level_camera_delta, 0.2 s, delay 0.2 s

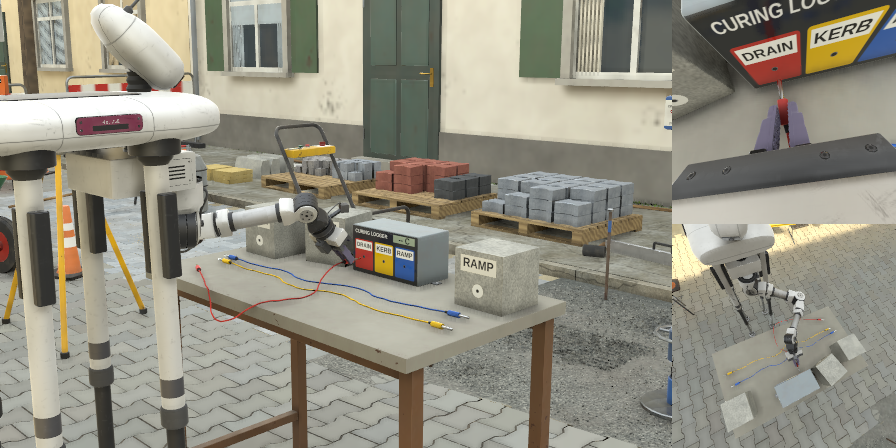R 26 582 2335, 50 74 45, 67 0 -74, 12. Base. Camera 1440, 0 20 98, 100 1 0

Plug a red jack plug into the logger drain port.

R501500503500500500488 B500500500
